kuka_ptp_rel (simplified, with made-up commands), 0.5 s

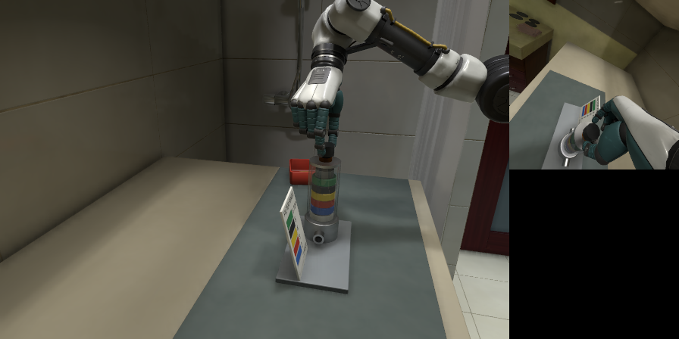R joints 50 21 69 53 -105 -49, 576 -292 205, -10 7 -99, 54 84 0, 22, tips 15 21 124, 15 73 125, 6 43 74, -10 40 66, -22 39 59. Torso joints 448. Base. Camera 718 346 410, -2 -93 -37, -100 2 -1

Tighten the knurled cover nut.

PTP_REL {A1 0.10, A2 0.01, A3 -0.24, A4 -0.04, A5 0.05, A6 -0.14}
GRIP(13.7)
SET_thumb({thumb_x 0.0, thumb_y 5.7, thumb_z 0.0})
SET_index({index_x -0.2, index_y -7.6, index_z 0.1})
